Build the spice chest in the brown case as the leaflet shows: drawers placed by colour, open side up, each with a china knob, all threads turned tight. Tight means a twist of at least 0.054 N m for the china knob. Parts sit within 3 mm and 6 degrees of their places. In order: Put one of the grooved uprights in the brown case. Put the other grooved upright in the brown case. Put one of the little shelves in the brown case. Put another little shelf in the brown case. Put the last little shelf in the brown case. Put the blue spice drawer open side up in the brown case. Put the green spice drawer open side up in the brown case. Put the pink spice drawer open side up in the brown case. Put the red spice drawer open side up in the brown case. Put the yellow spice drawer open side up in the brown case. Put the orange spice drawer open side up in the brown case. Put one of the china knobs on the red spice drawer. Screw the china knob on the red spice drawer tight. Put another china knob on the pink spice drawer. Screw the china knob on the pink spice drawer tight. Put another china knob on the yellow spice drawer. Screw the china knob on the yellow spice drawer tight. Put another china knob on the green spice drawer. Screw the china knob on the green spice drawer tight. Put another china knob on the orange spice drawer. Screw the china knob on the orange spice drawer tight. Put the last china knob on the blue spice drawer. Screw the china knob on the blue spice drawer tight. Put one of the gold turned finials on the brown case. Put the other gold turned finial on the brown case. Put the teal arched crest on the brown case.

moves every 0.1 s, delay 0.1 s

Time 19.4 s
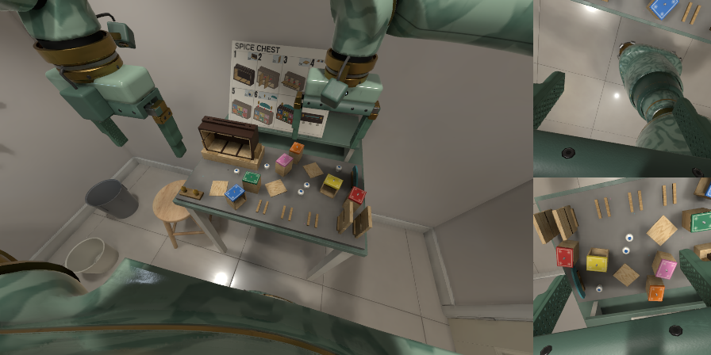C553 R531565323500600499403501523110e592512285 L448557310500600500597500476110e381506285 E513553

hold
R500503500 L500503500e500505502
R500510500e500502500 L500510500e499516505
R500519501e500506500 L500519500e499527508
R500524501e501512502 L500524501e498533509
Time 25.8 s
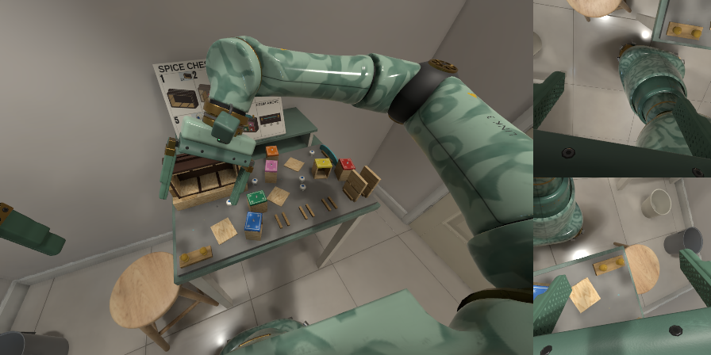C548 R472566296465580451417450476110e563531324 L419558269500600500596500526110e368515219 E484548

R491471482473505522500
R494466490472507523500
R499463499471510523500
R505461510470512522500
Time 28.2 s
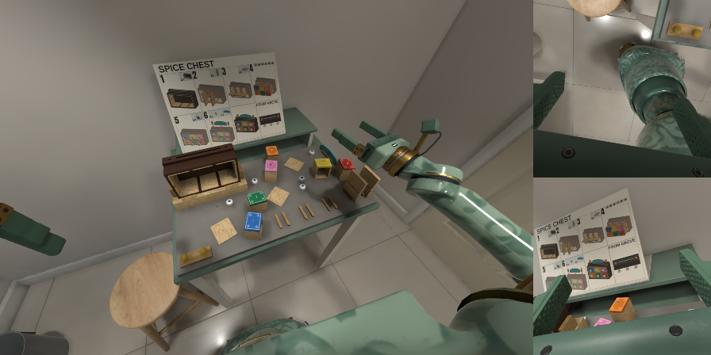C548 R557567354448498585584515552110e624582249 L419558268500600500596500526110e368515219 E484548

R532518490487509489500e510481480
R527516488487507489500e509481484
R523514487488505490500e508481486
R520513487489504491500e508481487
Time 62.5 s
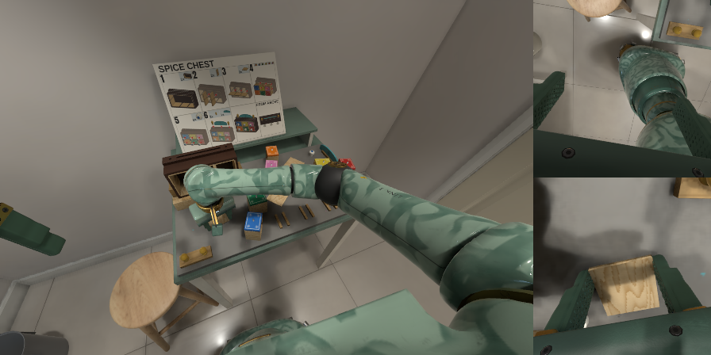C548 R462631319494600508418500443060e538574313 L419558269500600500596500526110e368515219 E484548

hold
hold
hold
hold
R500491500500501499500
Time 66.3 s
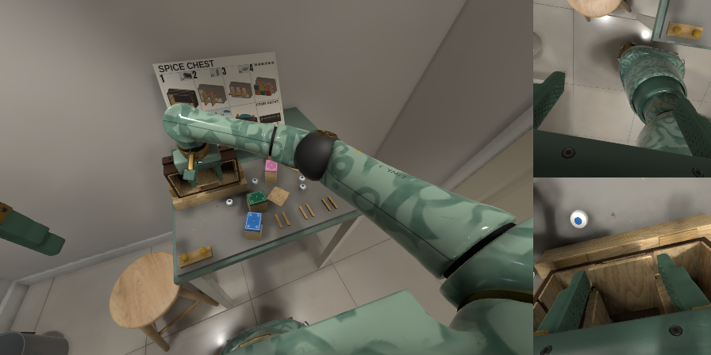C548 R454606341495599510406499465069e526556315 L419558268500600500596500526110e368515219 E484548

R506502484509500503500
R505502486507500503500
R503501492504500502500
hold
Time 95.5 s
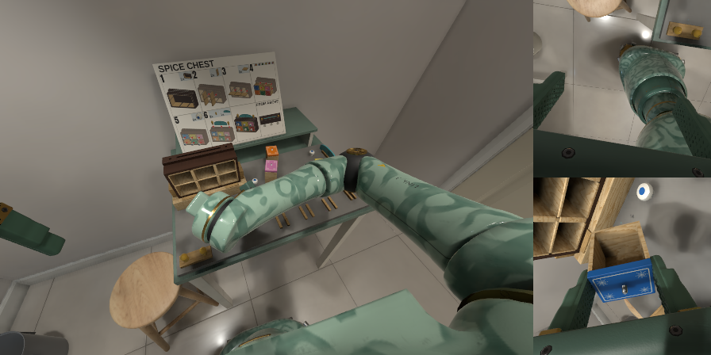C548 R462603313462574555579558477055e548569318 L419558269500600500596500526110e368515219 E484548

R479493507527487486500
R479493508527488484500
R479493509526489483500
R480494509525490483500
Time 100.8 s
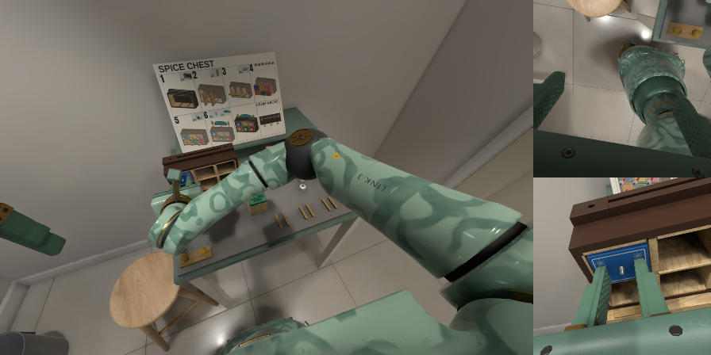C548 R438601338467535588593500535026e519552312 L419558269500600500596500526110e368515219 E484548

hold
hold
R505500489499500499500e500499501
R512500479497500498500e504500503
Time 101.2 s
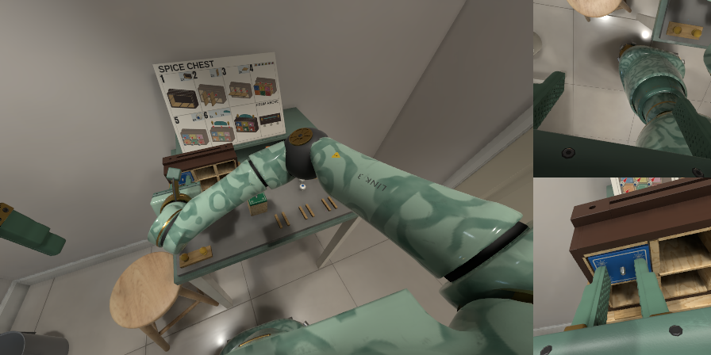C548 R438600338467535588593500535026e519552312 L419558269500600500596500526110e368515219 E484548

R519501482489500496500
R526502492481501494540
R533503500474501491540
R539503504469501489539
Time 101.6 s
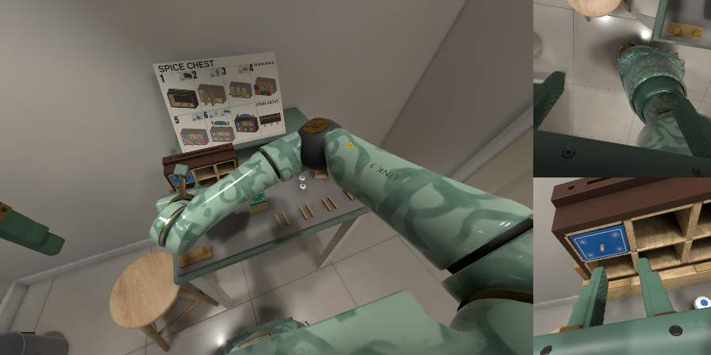C548 R447601332470554579594500535047e525550316 L419558269500600500596500526110e368515219 E484548

R541503506466500488500
R540502506466500488500
R539502506466501488500
R540502505465501487500
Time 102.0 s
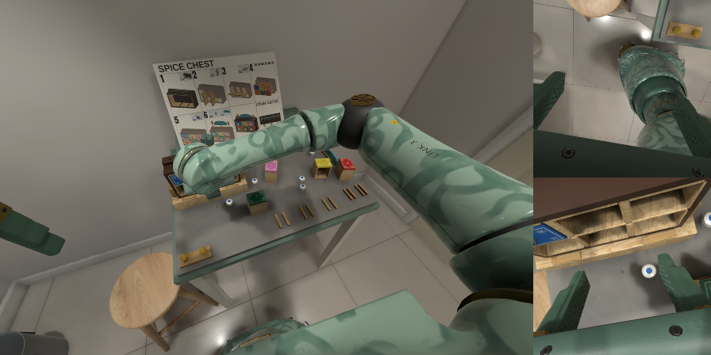C548 R464602334483588545594501534070e542543323 L419558268500600500596500526110e368515219 E484548

R540502505466501488500
R541501506466501488500
R539502505468501489500
R535502504471500490500
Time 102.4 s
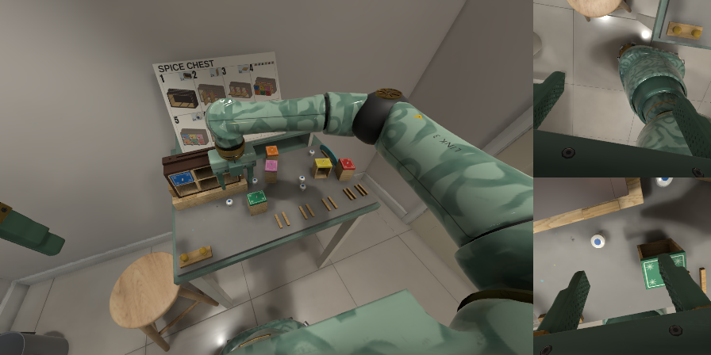C548 R479603336498600504594500533070e551541324 L419558268500600500596500526110e368515219 E484548

R527503502477500491500
R519504501483500493500
R510503500491500496500
hold
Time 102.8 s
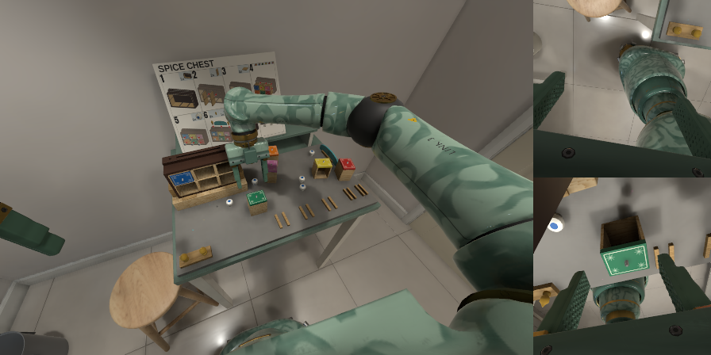C548 R491605338510594469595500532070e550543324 L419558268500600500596500526110e368515219 E484548

R501499499
hold
R500501499
R502511496
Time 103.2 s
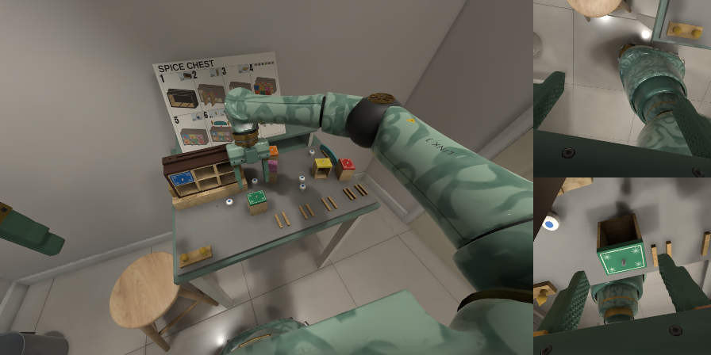C548 R491605338511594468595500532070e550543324 L419558268500600500596500526110e368515219 E484548

R503520492499500500500
R503522491
R502519492
R502517493
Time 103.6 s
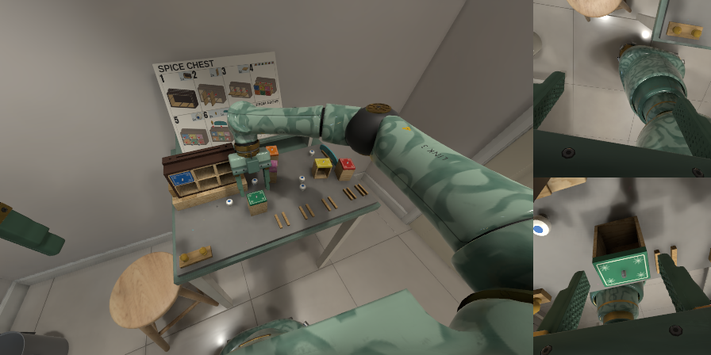C548 R492612335511594467595500533070e551548323 L419558268500600500596500526110e368515219 E484548

R502515495
R502509497
hold
hold
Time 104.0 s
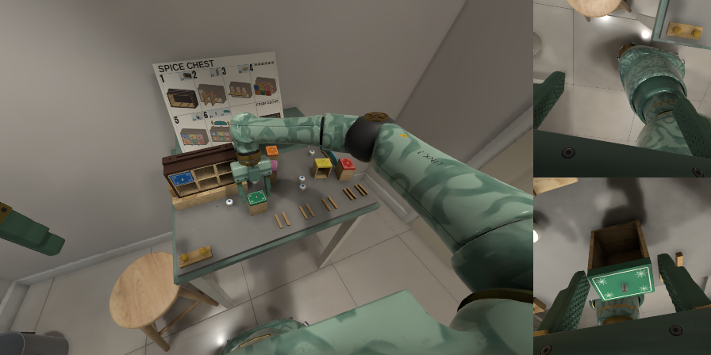C548 R493618333511594467595500532070e552552323 L419558268500600500596500526110e368515219 E484548

R500499499500500500460
R500500499500500500460
R501500500500500500460
R500500500500500500490
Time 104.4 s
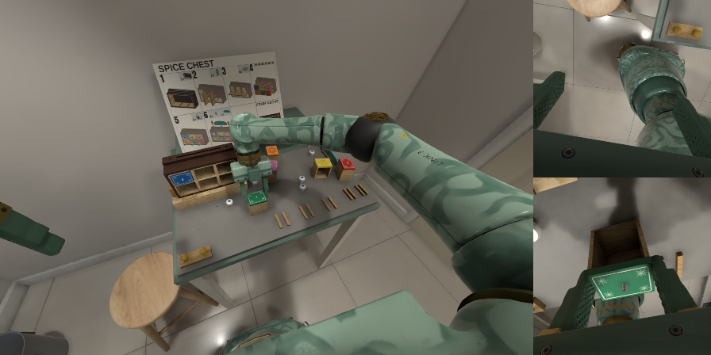C548 R493618333511594467595500533055e552552323 L419558268500600500596500526110e368515219 E484548

R500500500500500500490
R500500499500500500490
hold
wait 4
R499490500504500502500
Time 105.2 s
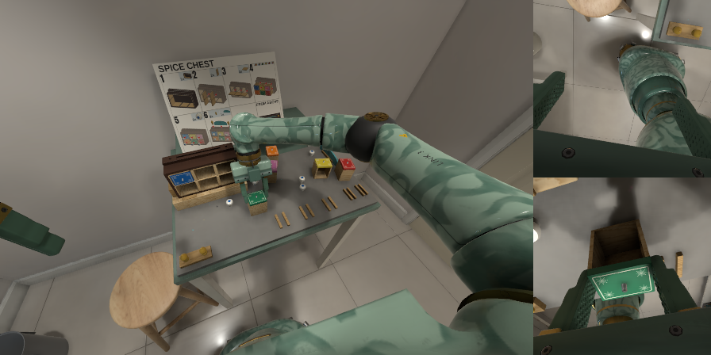C548 R493618333511594467595500532055e552552323 L419558268500600500596500526110e368515219 E484548

R497481499509500503500
R491478497517500506500
R484482494523500509500
R479486493528499511500e510487501
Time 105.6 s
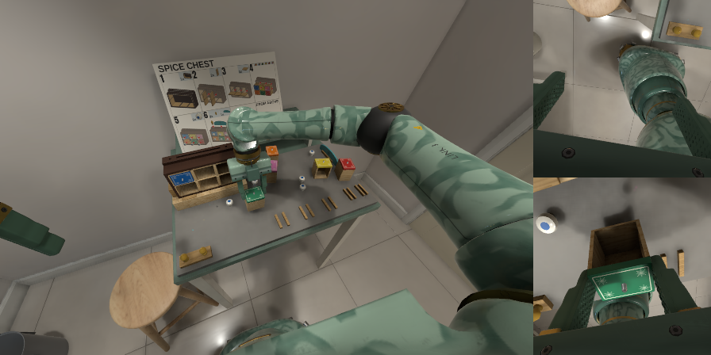C548 R490611332505599485595500532055e556548324 L419558268500600500596500526110e368515219 E484548

R476490492530499511500
R474494492531499511500
R474497492531500512500
R474499494531500512500
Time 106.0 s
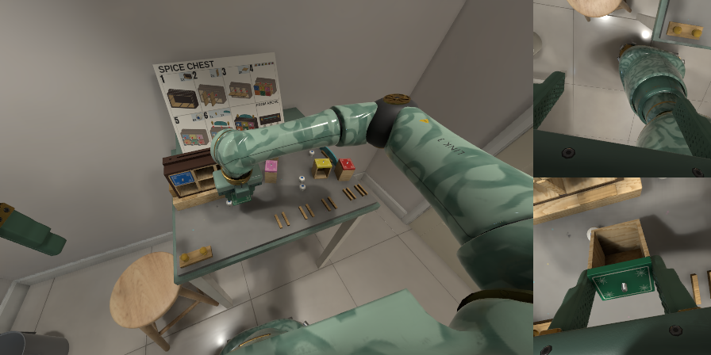C548 R480608329489595529594500534055e557544324 L419559269500600500596500526110e368515219 E484548

R473501495532499511500
R473503497532499511500
R473504498532500511500
R476506500529500510500
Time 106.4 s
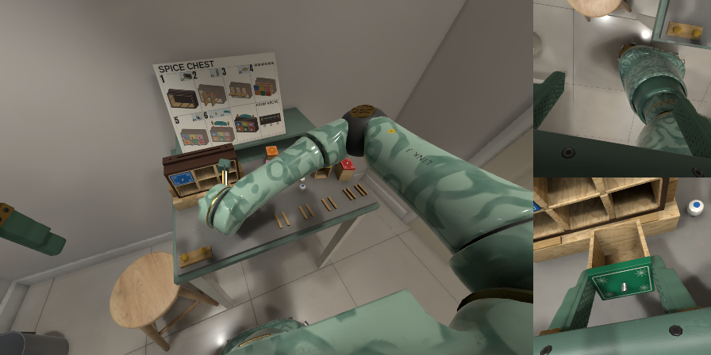C548 R468609327475570567594501535055e546548323 L419559269500600500596500526110e368515219 E484548

R479506502526500509500
R484505504522499507500
R488503506516499505500
R495502505509500503500
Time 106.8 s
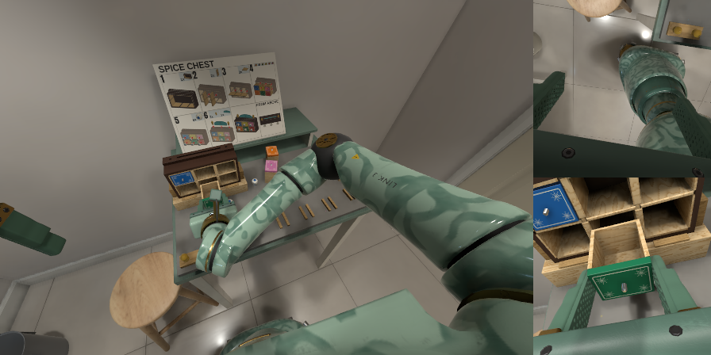C548 R460611328467540586594500535055e534559318 L419559269500600500596500526110e368515219 E484548

hold
R501500500
hold
hold
R500500502
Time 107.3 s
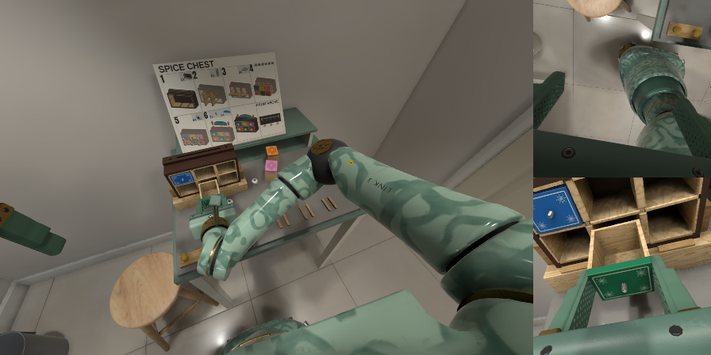C548 R459612329467535588594500535055e532561316 L419559269500600500596500526110e368515219 E484548

R500500504
R499500506
R499500506
R498499506
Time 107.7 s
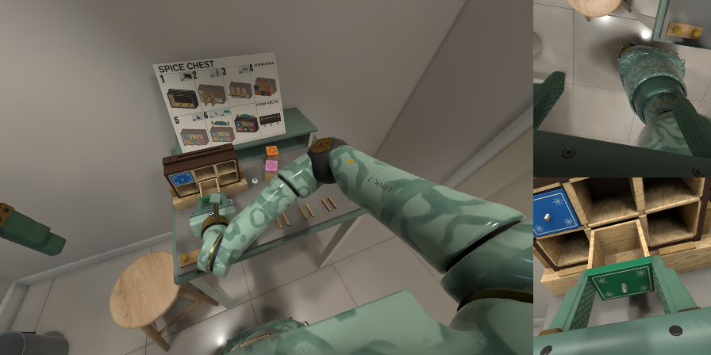C548 R459612331467535588594500535055e532560316 L419559269500600500596500526110e368515219 E484548

R498499506
hold
hold
hold
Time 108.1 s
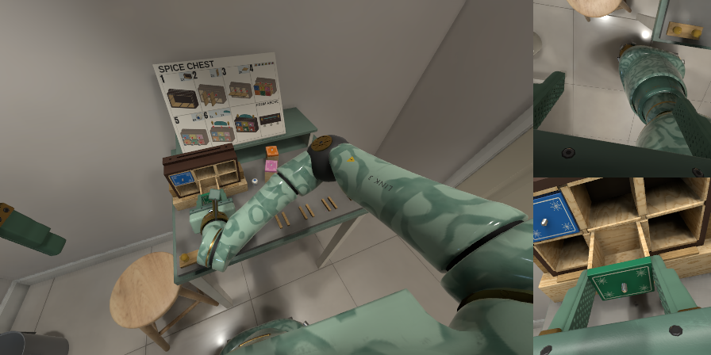C548 R458612333467535588594500535055e532559317 L419559269500600500596500526110e368515219 E484548

R496499510
R492499521
R491499524
R492500521
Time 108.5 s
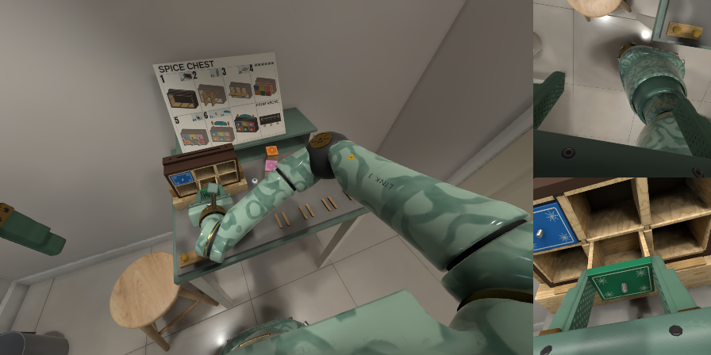C548 R456612339467535588594500535055e531557317 L419559269500600500596500526110e368515219 E484548

R495499513
R499499504500500500510
R501499500500500500509
hold
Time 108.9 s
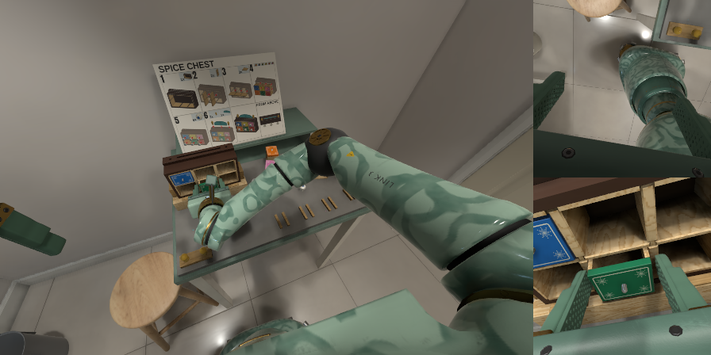C548 R454612344467535588594500535065e530555317 L419559269500600500596500526110e368515219 E484548

hold
R501500498
R504502489
R507503481
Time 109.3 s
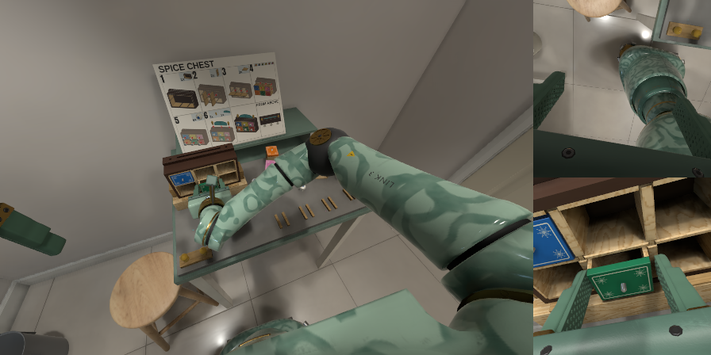C548 R454612343467535588594500535064e530555317 L419559269500600500596500526110e368515219 E484548

R505502486
R502501495
hold
hold
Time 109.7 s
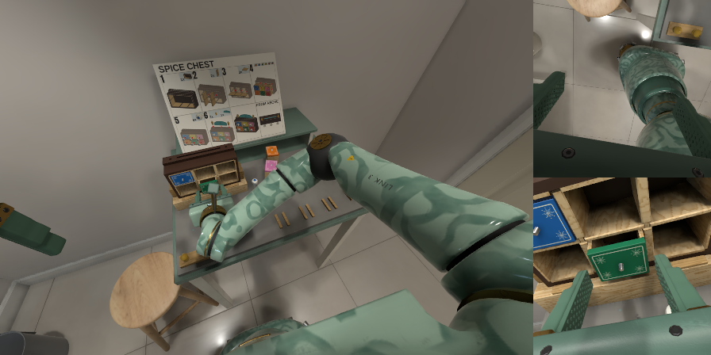C548 R456613338467535588594500535064e531558317 L419559269500600500596500526110e368515219 E484548

R500499500500500500462
hold
hold
hold
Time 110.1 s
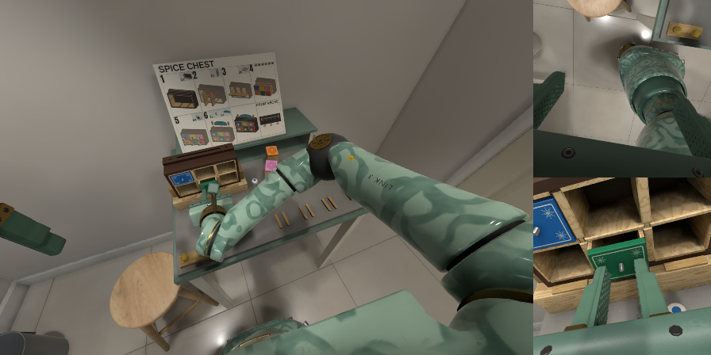C548 R456613338467535588594500535026e531558317 L419559269500600500596500526110e368515219 E484548

R500499501
R497499508
R495500514e495492500
R495500514
R496499510
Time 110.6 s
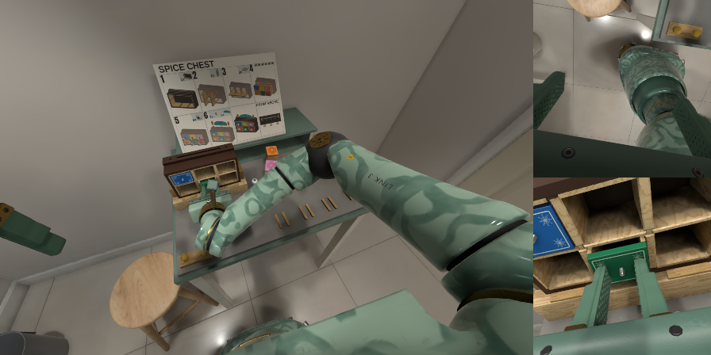C548 R455613342467535588594500535026e530557317 L419559269500600500596500526110e368515219 E484548

hold
hold
hold
R505500491
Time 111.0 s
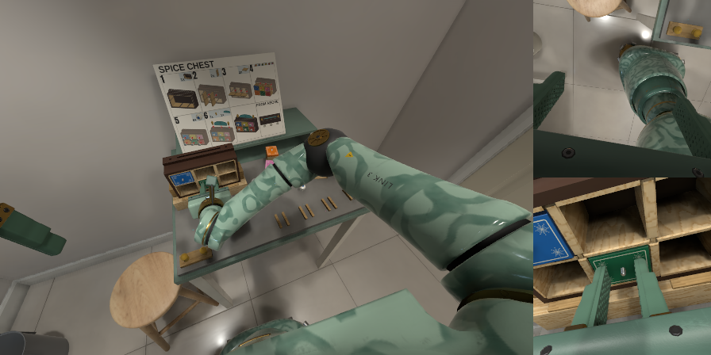C548 R454613344467535588594500535026e530556317 L419559269500600500596500526110e368515219 E484548

R510500482
R519498483495500499500
R527495493489501498530
R538494505481503497500e538473517
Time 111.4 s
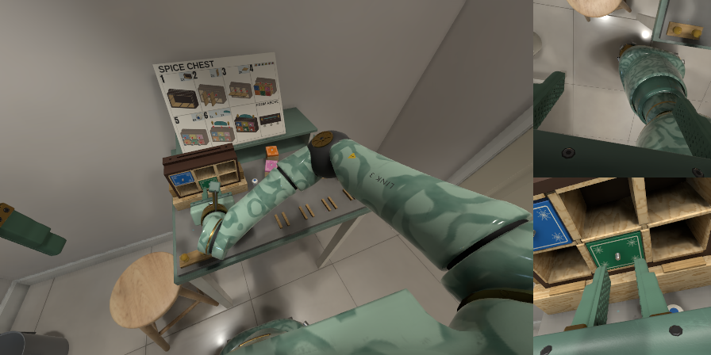C548 R457613339467536587594500535026e533557318 L419559269500600500596500526110e368515219 E484548

R547493512474505497500e550464517
R549492517470507497500
R547491519468508497500
R544492522468509496500
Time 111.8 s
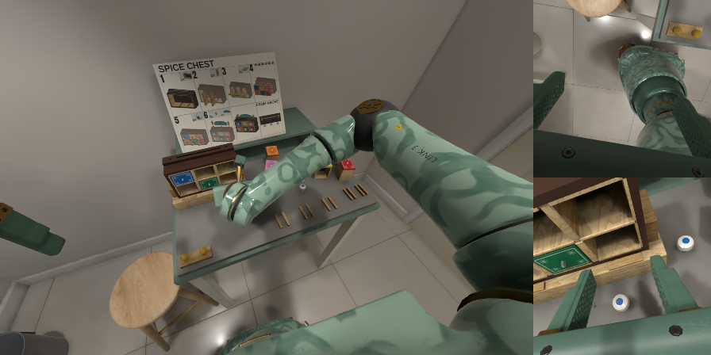C548 R476610342474566571596507528056e553544324 L419558269500600500596500526110e368515219 E484548

R541492525469510495500
R537492528469511495500
R534491531470511494500
R530492532473510494500
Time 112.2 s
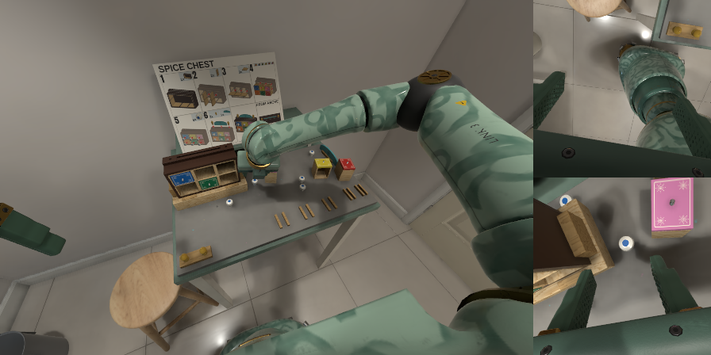C548 R493607353488592538599509509056e568534324 L419558269500600500596500526110e368515219 E484548

R524493530477509494500
R516495524483507495500
R510496518488504496500
R505498510494502498500
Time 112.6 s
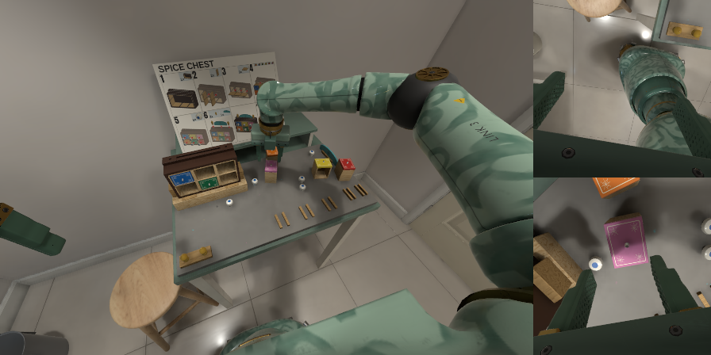C548 R503604365498600505600502494056e564534324 L419558269500600500596500526110e368515219 E484548

hold
hold
hold
R501512499
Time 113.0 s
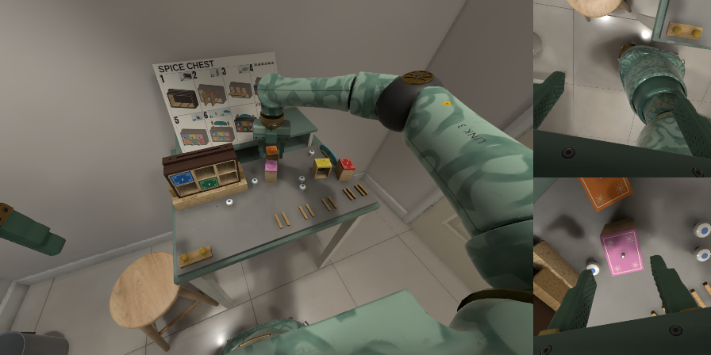C548 R505604368500600500600500493056e561535324 L419558269500600500596500526110e368515219 E484548

R501524499
R501527499
R500521500
R500519499
